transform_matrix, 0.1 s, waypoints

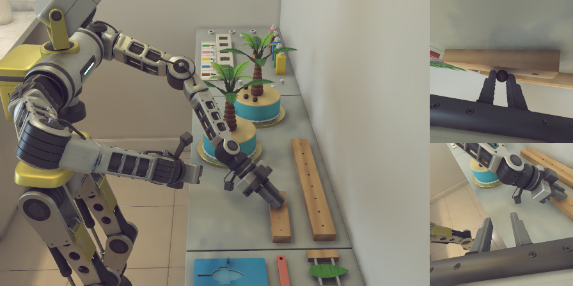R 415 -148 191, 20 79 -57, 97 -25 0, 32. L 650 -68 43, 75 -34 -57, 41 91 0, 19. Base. Camera 629 -1264 1001, -11 84 -54, 99 13 -1
right matrix: 0.146 0.968 0.202 0.415 0.554 -0.249 0.794 -0.148 0.819 -0.005 -0.573 0.191; gripper: 0.032
left matrix: -0.522 0.413 0.746 0.650 0.236 0.911 -0.339 -0.068 -0.820 -0.001 -0.573 0.043; gripper: 0.019
base: 0.000 0.000 0.000

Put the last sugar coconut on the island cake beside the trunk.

right matrix: 0.147 0.969 0.198 0.415 0.558 -0.246 0.793 -0.148 0.817 -0.006 -0.576 0.191
left matrix: -0.523 0.405 0.750 0.650 0.232 0.914 -0.332 -0.068 -0.820 0.001 -0.573 0.058; gripper: 0.018
